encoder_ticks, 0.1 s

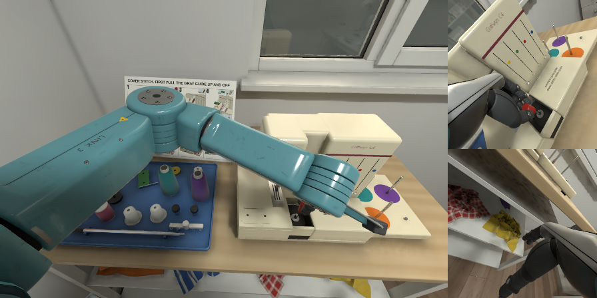R joints -23 37 1 114 20 -43 20, 341 -361 678, 0 0 -100, 100 0 0, 96, tips 15 -12 123, 21 106 124, 4 106 125. L joints 96 6 -96 104 49 -90 100, 466 -54 928, 0 -1 -100, -100 2 0, 10, tips 18 -32 124, 24 -58 125, 6 -57 125. Torso joints 273. Base. Head 22 42. Camera 159 32 1335, 69 28 -67, 38 -93 0
1785,2473,2061,3343,2280,1562,2273,96,15,-12,123,21,106,124,4,106,125,3140,2113,952,3234,2607,1025,3185,10,18,-32,124,24,-58,125,6,-57,125,273,0,0,2048,2299,2524

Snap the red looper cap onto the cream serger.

1786,2473,2061,3342,2280,1562,2273,96,15,-12,123,21,106,124,4,106,125,3121,2111,937,3230,2584,1036,3193,0,19,-51,117,22,-48,121,6,-48,121,273,0,0,2048,2299,2524
